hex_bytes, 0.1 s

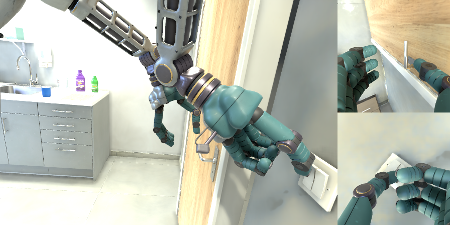R 292 197 356, 80 48 -36, -2 62 79, 0, tips 0 0 232, 37 18 173, 0 18 173, -37 18 173. L 84 320 774, 44 90 -2, 90 -44 -5, 90, tips 0 66 232, 37 -53 235, 0 -53 235, -37 -53 235. Camera 1415, 3 29 96, 100 -9 0

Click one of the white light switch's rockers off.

7E5802823800800800FFF8008008008008008008008008008008008007FE7FA7F88008008009F48007D580080081A80180081A80180081A801
